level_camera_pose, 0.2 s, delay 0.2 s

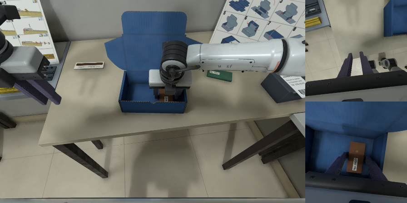R 55 474 376, 1 95 31, 100 0 -1, 69. L -286 333 250, 0 99 13, 100 0 4, 26. Base. Head 0 54. Camera 1296, 0 81 59, 100 0 0
R514618344501595531600500499069 L429583313500599513600500504026 B500500500 E500500

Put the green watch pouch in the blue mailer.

R514611344
